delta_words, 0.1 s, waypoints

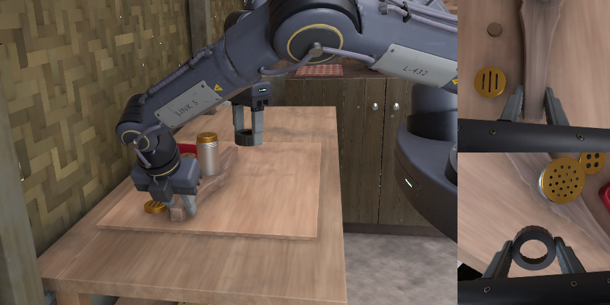R 28 279 956, -1 100 0, -53 0 85, 57. L -105 363 792, 15 86 48, 96 0 -29, 29. Base. Camera 390, -1 31 95, 100 5 0

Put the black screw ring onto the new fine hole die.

R left 29 up 38 near 3 tipright 1 close 10 L up 1 tipaway 0 close 28 B500500500
